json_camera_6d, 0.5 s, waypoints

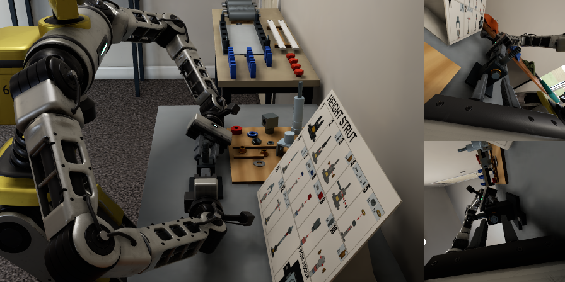R -14 89 1149, -2 -40 92, 1 92 40, 30. L -16 42 1247, -10 63 -77, -85 -46 -26, 30. Base. Camera 669, 0 -89 -46
{"right": {"position": [-0.014, 0.089, 1.149], "rotation": [1.000, -0.016, 0.014, 0.008, 0.916, 0.400], "gripper": 0.030}, "left": {"position": [-0.016, 0.042, 1.247], "rotation": [0.519, -0.627, -0.581, -0.849, -0.458, -0.263], "gripper": 0.030}, "base": [0.000, 0.000, 0.000]}

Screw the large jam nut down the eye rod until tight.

{"right": {"position": [-0.013, 0.068, 1.100], "rotation": [0.901, -0.402, -0.167, 0.434, 0.814, 0.385], "gripper": 0.037}, "left": {"position": [0.026, 0.012, 1.296], "rotation": [0.492, -0.346, -0.799, -0.866, -0.293, -0.406], "gripper": 0.033}, "base": [0.000, 0.000, 0.000]}
